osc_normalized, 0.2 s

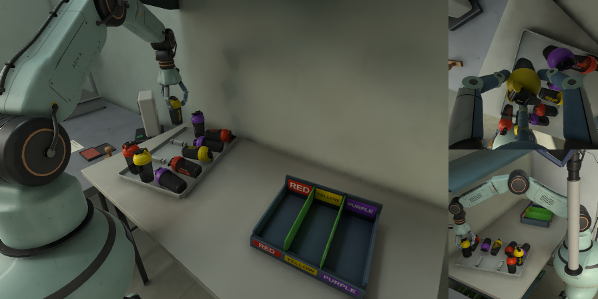R 544 315 167, 1 0 -100, 4 -100 0, 52, tips 0 -33 146, 30 17 146, -30 17 146. Base. Camera -32 -512 516, 62 59 -51, 67 -74 -5

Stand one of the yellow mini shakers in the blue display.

[-0.175, -0.056, 0.040, 0.003, 0.005, -0.109, 0.47, 0.000, 0.000, 0.000, 0.000, 0.000, 0.000, 0.000, 0.000, 0.000, 0.000, 0.000, 0.000]
